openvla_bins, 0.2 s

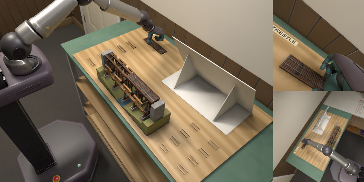R 114 -299 1373, 0 67 74, 83 -41 37, 32, tips 16 14 109, 15 80 109, 7 43 74, -10 40 66, -21 39 60. Base. Camera 861, 0 -67 -74

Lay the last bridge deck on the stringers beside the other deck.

128 128 130 128 128 129 87 128 128 128 128 128 128 128 128 128 128 128 128 128 128 128 128 128 128
